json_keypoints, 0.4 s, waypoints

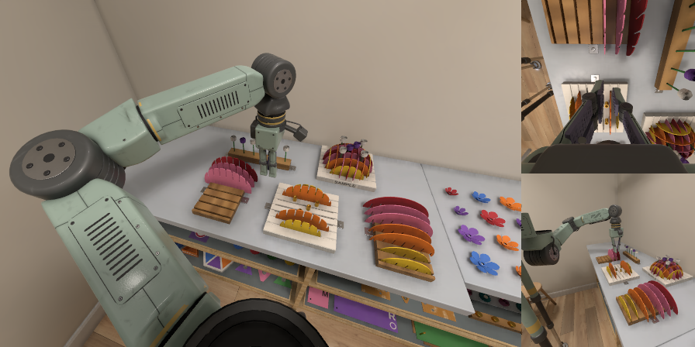R 656 -54 128, 0 -1 -100, 93 -36 0, 14. Base. Camera 238 -5 514, 72 -4 -70, -6 -100 0
{"arm": {"points": [656.2, -53.0, 247.5, 640.5, -47.7, 127.5, 672.2, -59.9, 127.6]}, "base": [0.0, 0.0, 0.000]}

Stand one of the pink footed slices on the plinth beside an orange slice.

{"arm": {"points": [698.1, 75.1, 239.4, 682.1, 81.1, 119.4, 713.9, 69.0, 119.4]}, "base": [-0.1, -0.2, 0.000]}
